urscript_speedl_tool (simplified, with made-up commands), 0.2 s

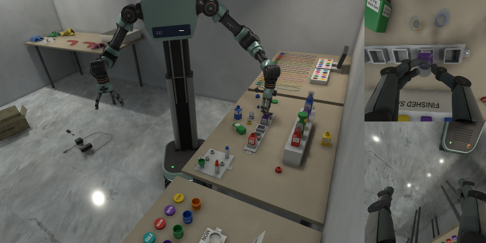R -493 675 1262, 0 100 0, 98 0 19, 126, tips 0 -75 146, 12 74 147, -12 74 147. L 426 792 1254, -4 100 -5, 59 6 80, 18, tips 0 18 145, 12 -17 146, -12 -18 146. Base. Camera 897, -5 55 83, 100 9 0

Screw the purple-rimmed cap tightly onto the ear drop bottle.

right: speedl(in_tool([0.000, 0.000, 0.000, 0.00, 0.00, 0.00]), a=5)
right: rq_move(0)
right: set_thumb([0.000, 0.000, 0.000])
right: set_index([0.000, 0.000, 0.000])
right: set_middle([0.000, 0.000, 0.000])
left: speedl(in_tool([-0.002, 0.000, 0.000, 0.00, 0.13, 2.02]), a=5)
left: rq_move(247)
left: set_thumb([0.000, 0.000, 0.000])
left: set_index([0.000, 0.000, 0.000])
left: set_middle([0.000, 0.000, 0.000])
set_base([0.000, 0.000, 0.00])
